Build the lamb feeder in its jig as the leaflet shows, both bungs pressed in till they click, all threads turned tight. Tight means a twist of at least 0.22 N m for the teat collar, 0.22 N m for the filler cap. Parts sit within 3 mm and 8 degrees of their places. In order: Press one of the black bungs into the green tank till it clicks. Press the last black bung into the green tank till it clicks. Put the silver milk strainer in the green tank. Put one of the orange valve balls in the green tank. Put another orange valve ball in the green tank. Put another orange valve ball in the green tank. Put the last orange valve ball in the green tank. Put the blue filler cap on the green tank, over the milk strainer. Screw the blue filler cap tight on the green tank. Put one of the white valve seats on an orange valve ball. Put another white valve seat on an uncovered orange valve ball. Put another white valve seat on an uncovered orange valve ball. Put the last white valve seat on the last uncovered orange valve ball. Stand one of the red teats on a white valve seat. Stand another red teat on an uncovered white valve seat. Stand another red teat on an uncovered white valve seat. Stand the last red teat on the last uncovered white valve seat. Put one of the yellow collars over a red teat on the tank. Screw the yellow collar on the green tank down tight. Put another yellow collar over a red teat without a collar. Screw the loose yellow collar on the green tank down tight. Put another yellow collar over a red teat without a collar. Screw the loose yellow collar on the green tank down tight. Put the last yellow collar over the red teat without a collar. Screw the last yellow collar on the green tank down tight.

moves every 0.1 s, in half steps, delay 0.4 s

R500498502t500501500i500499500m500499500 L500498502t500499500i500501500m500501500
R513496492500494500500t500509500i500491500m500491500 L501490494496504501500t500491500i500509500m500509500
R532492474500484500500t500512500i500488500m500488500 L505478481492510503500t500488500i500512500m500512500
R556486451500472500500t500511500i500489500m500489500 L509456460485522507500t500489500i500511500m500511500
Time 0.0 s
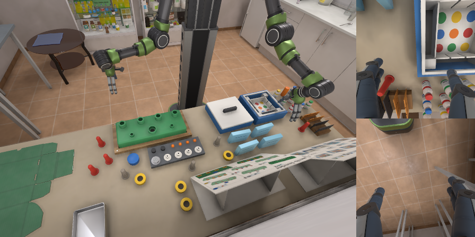C551 R406679465500600500515500401126t500425646i512574647m488574647e478616498 L672679416500600500485500599126t500575645i512426647m488426647e638594472

R575480433500464500500t500510499i500490499m500490499 L515434440477534508500t500489500i500511500m500511500
R588478423498458500500t500511500i500489500m500489500 L518414430471548509500t500489500i500511500m500511500
R597476417498454500500t500511500i500489500m500489500 L519396427467560510500t500489500i500511500m500511500
R598476415498452498500t500512500i500488500m500488500 L515390438467568508500t500489500i500511500m500511500
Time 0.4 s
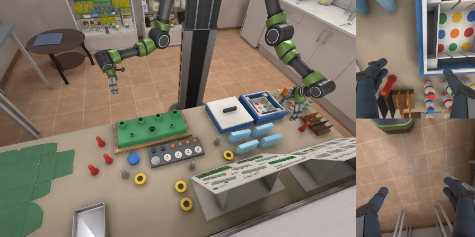C551 R410678461500600500522500402108t500436646i512562647m488562647e481617498 L672676413498600497490503599109t500564646i512438647m488438647e638594472

R600476413500450498500t500511500i500489500m500489500 L512390455470572505500t500489500i500511500m500511500
R598476413500450498500t500511500i500489500m500489500 L505402481476574502500t500489500i500511500m500511500
R600476413500450498500t500511500i500488500m500488500 L501416504481576497500t500489500i500511500m500511500
R600476413500452498500t500512500i500488500m500488500 L495432529487576494500t500489500i500512500m500512500
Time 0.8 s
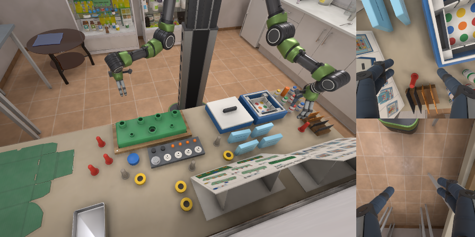C551 R425675448499600500546500411083t500449646i512549647m488549647e488618499 L675661401489598481520520596084t500551646i512450647m488450647e639593472

R600476411500452498500t500512500i500488500m500488500 L493446550492576491500t500496499i500503499m500503499
R598474411498452498500t500502500i500499500m500499500 L489462575496574489500t500485497i500512498m500512498
R598474411498450498500t500510497i500492498m500492498 L485476596501574486500t500496499i500503499m500503499
R598474413498450498500t500505500i500495500m500495500 L479488620505574483500t500486497i500511498m500511498
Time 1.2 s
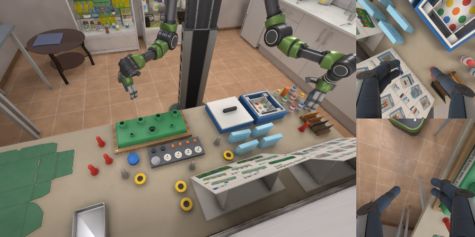C551 R441671433500600501569501427055t500463646i512535647m488535647e492618497 L675646399480595476557531576057t500537646i512464647m488464647e637597476

R600476413500450500500t500510498i500492499m500492499 L475496641507576480500t500503501i500499501m500499501
R598476413500452500500t500519494i500485496m500485496 L468500658508576478500
R600474411500452498500t500504499i500497499m500497499 L464500669509576474500
R598474411498452498500t500494502i500503501m500503501 L463494665509572474500
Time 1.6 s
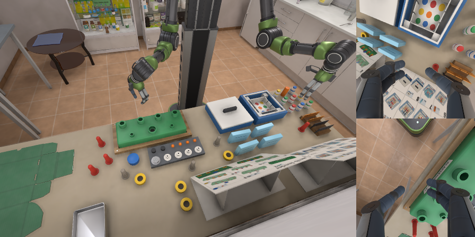C551 R457667418500600500586500449037t500473644i512527646m488527646e495617492 L673641413479596484585526545039t500528644i512471645m488471645e632607488

R600474411498450498500 L465486651507564474500
R598476411498450498500 L470482623506552479500
R600476411500450498500 L475480594503542483500
R600476411500452498500 L483484560502528487500
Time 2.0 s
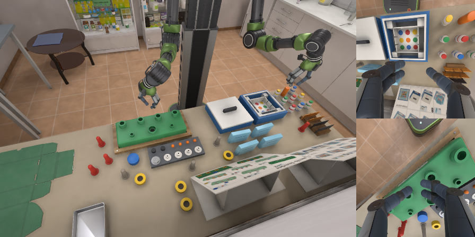C551 R474663403500600501597500475023t500481643i512521645m488521645e498615484 L668641439488599496599512506044t500531645i512470647m488470647e620617511

R600474413500452500500 L490492532
R594476416498454500500 L496496513
R586478423498458500500
R574480436498464498500
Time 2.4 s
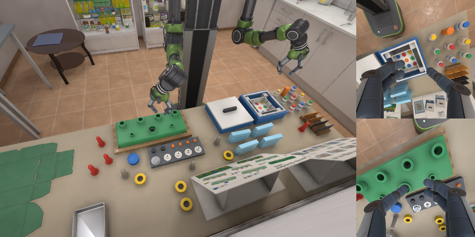C551 R490659388500600501600500503033t500474645i512524646m488524646e503611474 L664638457499600500598501479044t500531645i512470647m488470647e610620529

R558482449498470498500
R541488466498480498500
hold
hold
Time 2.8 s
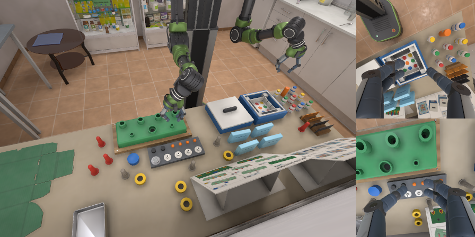C551 R505656375499600501596500528033t500474645i512524646m488524646e508606465 L663637458500600500597500477044t500531645i512470647m488470647e609620530

R500498500500498500500 L498500502
R498498502
hold
hold
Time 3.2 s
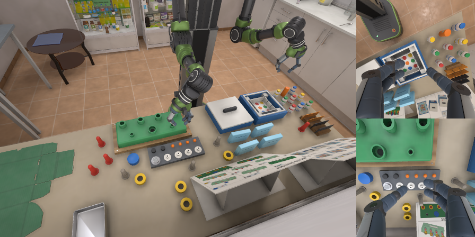C551 R510654370500600500593500536033t500474645i512524646m488524646e510604462 L663637458500600500597500477044t500531645i512470647m488470647e609620530

hold
hold
R499498504 L499498504
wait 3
R498498502
R498504502 L498504502
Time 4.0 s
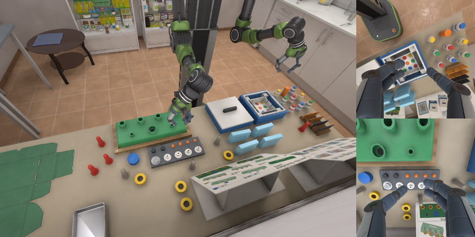C551 R510654370500600500593500537033t500474645i512524646m488524646e510604462 L663638458500600500597500477044t500531645i512470647m488470647e609620531

R498518502e500516498 L498518502e500518500
R498536502e500534498 L498538502e500536500
R498550502e500550498 L498552502e500552498
R500552502e500554498 L500554502e502556498
R500544502e500550498 L500544502e503552495
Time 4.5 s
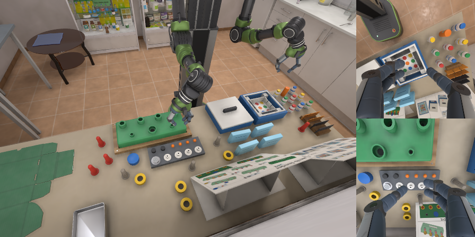C551 R510655370500600500593500536033t500474645i512524646m488524646e510604462 L663638458500600500597500477044t500531645i512470647m488470647e609620531

R500526502 L500526502
hold
hold
hold
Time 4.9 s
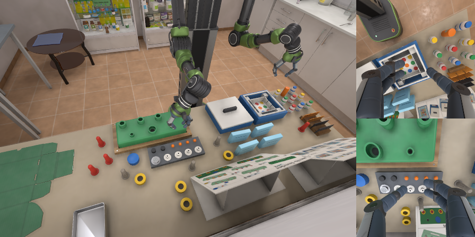C551 R510664370500600500593500536033t500474645i512524646m488524646e510613462 L663647458500600500597500477044t500531645i512470647m488470647e609629531

B501499500
B505492497
B513480493
B521467488
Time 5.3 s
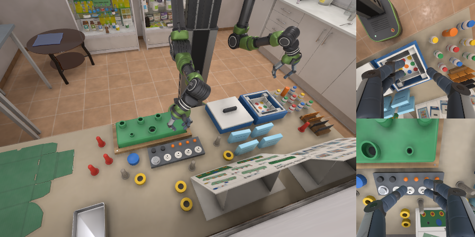C551 R510665370500600500593500536033t500474645i512524646m488524646e510615462 L663648458500600500597500477044t500531645i512470647m488470647e609631531

B526458485
B527456484
B525460486
B519470489
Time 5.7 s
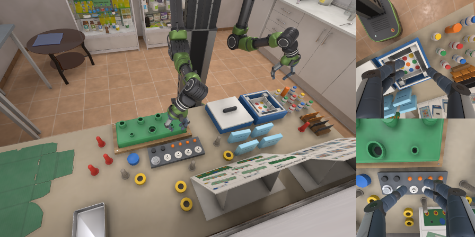C551 R502664366499600500594501535033t500474645i512524646m488524646e502614456 L657649452499600500597501475044t500531645i512470647m488470647e603631524

B510484494
hold
hold
hold
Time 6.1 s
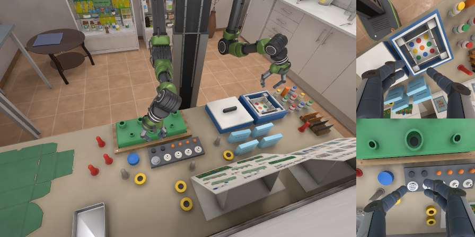C551 R476666354501600501595499531033t500474645i512524646m488524646e484615446 L635648432501600501596499471044t500531645i512470647m488470647e587631509

hold
hold
hold
hold
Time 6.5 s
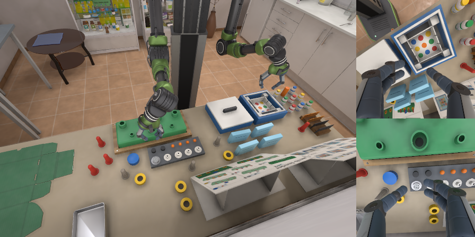C551 R478664356499600500595501531033t500474645i512524646m488524646e483615446 L637649434500600500596500471044t500531645i512470647m488470647e586631509

L501498506
hold
hold
hold
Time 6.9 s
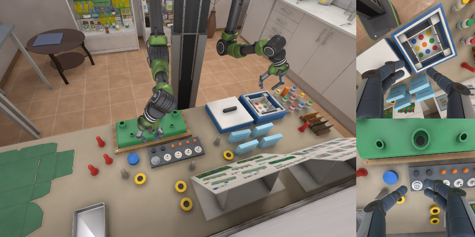C551 R476665354500600500595500530033t500474645i512524646m488524646e483615446 L635648432500600501596500471044t500531645i512470647m488470647e586631508

hold
R498524500
R500548500
R502576502
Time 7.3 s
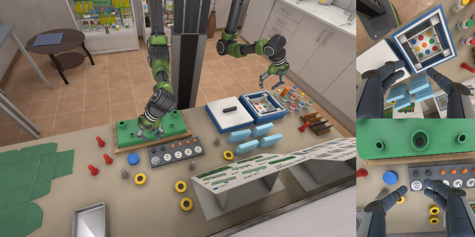C551 R477665355500600500595500531033t500474645i512524646m488524646e483615446 L635648433500600500596500471044t500531645i512470647m488470647e586631508

R502588502
R502590502
R500584502
R498574502
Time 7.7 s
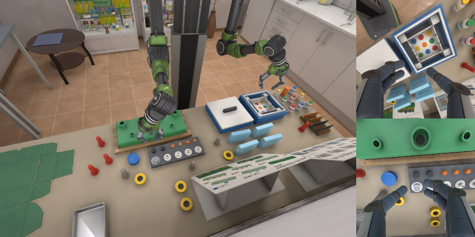C551 R477671354500600500595500530033t500474645i512524646m488524646e483614446 L635648433500600500596500471044t500531645i512470647m488470647e586631508

R498562502
R498546502
R498534502t500503500i500497500m500497500
R498522502t500504500i500496500m500496500
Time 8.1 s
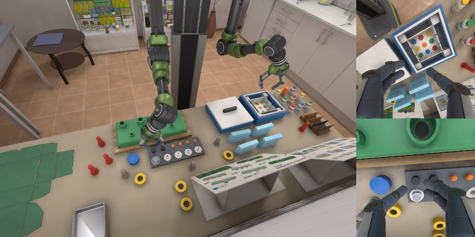C551 R477686354500600501595500531033t500474645i512524646m488524646e483613444 L635648433500600500596500471044t500531645i512470647m488470647e586631508

Rt500504500i500496500m500496500
Rt500504500i500496500m500496500
R500500502t500504500i500496500m500496500
Rt500504500i500496500m500496500
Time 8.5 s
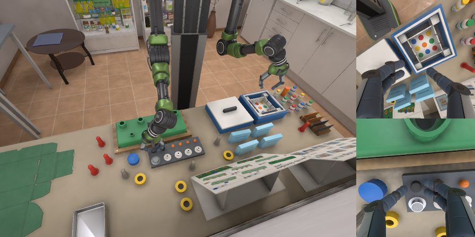C551 R477693354500600500595500531029t500476645i512523646m488523646e483612442 L635648433500600500596500471044t500531645i512470647m488470647e586631508

Rt500504500i500496500m500496500
Rt500504500i500496500m500496500
Rt500499500i500496500m500501500
Rt500505498i500497499m500496499
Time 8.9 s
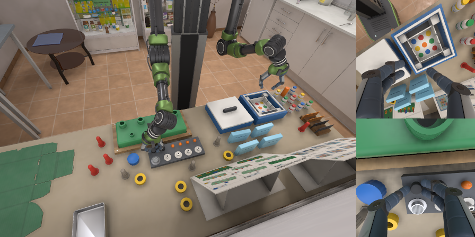C551 R477694354500600500595500531020t500481645i512518646m488518646e483611442 L635648433500600500596500471044t500531645i512470647m488470647e586631508

Rt500516493i500489495m500488495
R498488502t500521490i500486494m500484494
R498470502t500519491i500486494
R490450510t500519492i500485494m500484494
R473434519i500484494
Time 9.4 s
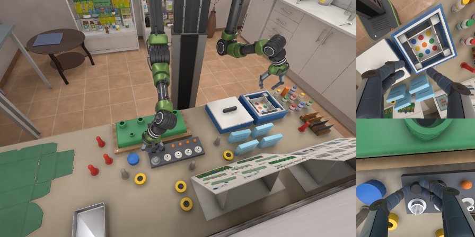C551 R477693354500600500595500531017t500482645i512516647m488517646e483611442 L635648433500600500596500471044t500531645i512470647m488470647e586631508

R451422533i500484493m500483493
R433412543t500521490i500482492m500481492
R420408551t500524488i500480491m500479491
R412408555t500525487i500479490m500478490
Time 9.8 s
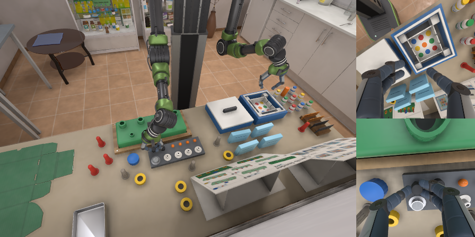C551 R476689355500600500595500531014t500485644i512515646m488516646e482614445 L635648433500600500596500471044t500531645i512470647m488470647e586631508

R411412557
R414418554
R424434549
R435456542
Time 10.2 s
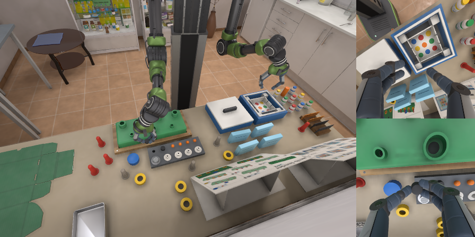C551 R466674361500600500595500531013t500485644i512515646m488516646e478620454 L635648433500600500596500471044t500531645i512470647m488470647e586631508

R453480531
R473504519
R489514508
R496516503
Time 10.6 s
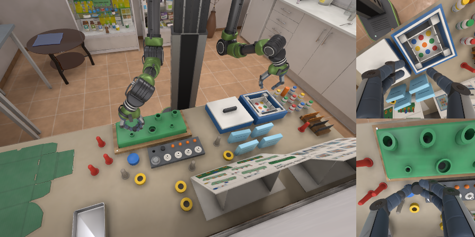C551 R452662369500600500595500531013t500485644i512515646m488516646e473623460 L635648433500600500596500471044t500531645i512470647m488470647e586631508

R500510502
hold
hold
hold
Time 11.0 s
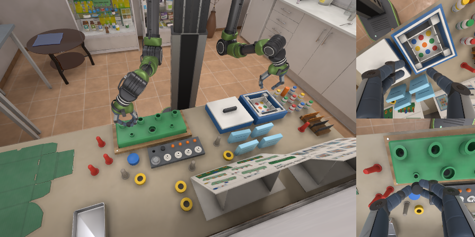C551 R447662372500600500595500531013t500485644i512515646m488516646e472623462 L635648433500600500596500471044t500531645i512470647m488470647e586631508

hold
hold
R500500502
hold
Rt500524488
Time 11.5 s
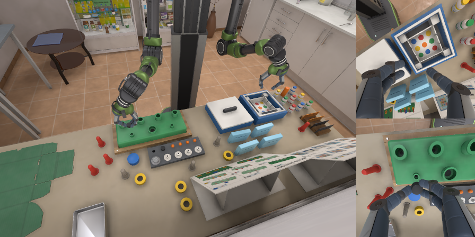C551 R447663372500600500595500531013t500485644i512515646m488516646e473624462 L635648433500600500596500471044t500531645i512470647m488470647e586631508

R500498502
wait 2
R500522498501500496500
R497546496502500491500
R497564496502500489500
R496564499502500489500
R498556500501500492500
R498546502
R500534502
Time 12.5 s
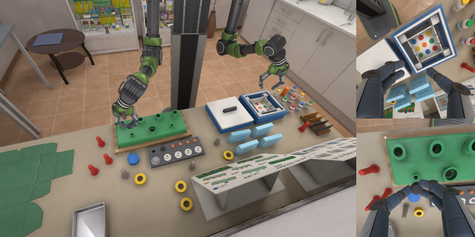C551 R447668372503600501595497531013t500485644i512515646m488516646e472623462 L635648433500600500596500471044t500531645i512470647m488470647e586631508

R500526502
R500522502
R500520502
R500522502
